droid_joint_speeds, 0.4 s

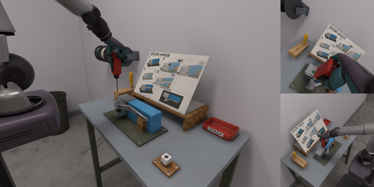R joints -13 -2 0 121 -13 25 25, 460 98 306, 0 7 -100, 100 -1 0, 36, tips 15 21 124, 24 72 126, 6 72 125, -10 43 56, -22 41 51. Torso joints 775. Base. Camera 116 -547 416, 57 74 -35, 79 -61 -1

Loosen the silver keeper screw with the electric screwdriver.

[0.04, -0.02, -0.01, 0.11, -0.10, -0.09, 0.03, 0.78, 0.000, 0.000, 0.000, 0.000, 0.000, 0.000, 0.000, 0.000, 0.000, 0.000, 0.000, 0.000, 0.000, 0.000, 0.000, 0.000, 0.000, 0.000, 0.000]
